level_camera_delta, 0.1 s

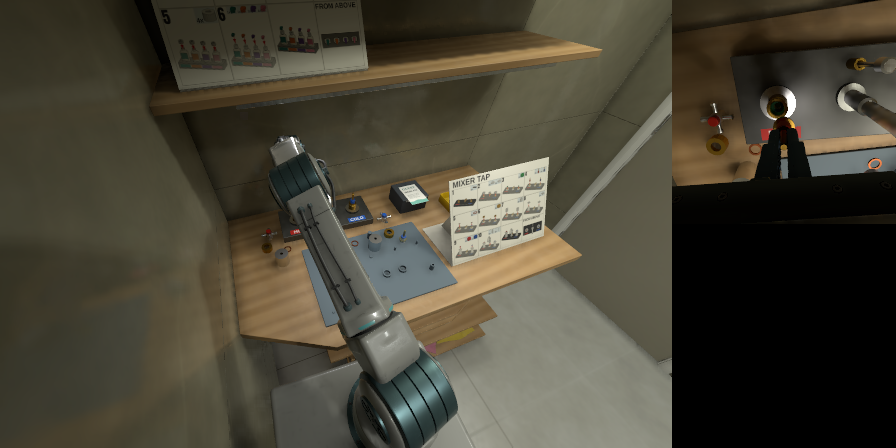R -141 637 719, 1 100 -1, 96 0 29, 7. Base. Head -17 46. Camera 772, 0 72 70, 100 0 0

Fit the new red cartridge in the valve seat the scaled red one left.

R489503512501500501493
